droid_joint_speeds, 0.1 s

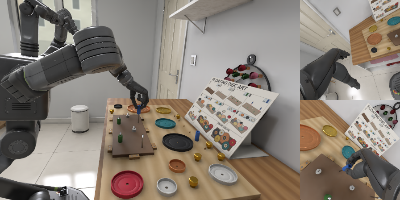R joints 131 49 -118 125 67 -72 91, 476 -189 118, 5 2 -100, 98 -18 5, 9, tips 15 35 125, 24 60 126, 7 59 126, -10 43 56, -22 41 51. L joints 148 65 -73 125 -67 110 -115, 280 249 348, 0 0 -100, -100 0 0, 96, tips 15 12 123, 21 -106 124, 4 -106 125, -13 -107 122, -28 -104 102. Torso joints 220. Base. Camera 158 -883 372, 46 84 -27, 89 -46 7

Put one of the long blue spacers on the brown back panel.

[-0.04, 0.01, -0.02, 0.02, -0.06, 0.01, 0.03, 1.00, 0.000, 0.000, 0.000, 0.000, 0.000, 0.000, 0.000, 0.000, 0.000, 0.000, 0.000, 0.000, 0.000, 0.000, 0.000, 0.00, 0.00, 0.00, 0.00, 0.00, 0.00, 0.00, 0.00, 0.000, 0.000, 0.000, 0.000, 0.000, 0.000, 0.000, 0.000, 0.000, 0.000, 0.000, 0.000, 0.000, 0.000, 0.000, 0.000, 0.000, 0.000, 0.00]
